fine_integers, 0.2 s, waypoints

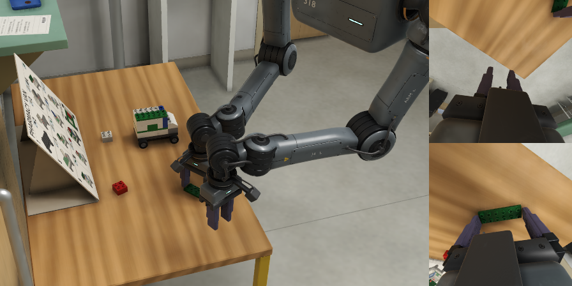R 338 -181 23, 0 0 -100, -19 98 0, 94. L 455 9 124, 0 0 -100, -100 2 0, 33. Base. Camera 1219 728 1183, -56 -55 -62, -72 70 3
33788,-18129,2314,-2923,31278,21,9400,45503,864,12409,-21982,22413,6,3343,0,0,0

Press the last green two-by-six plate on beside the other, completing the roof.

33787,-18128,1914,-2921,31273,5,7500,45511,869,12403,-21983,22412,5,3343,-3,-10,0
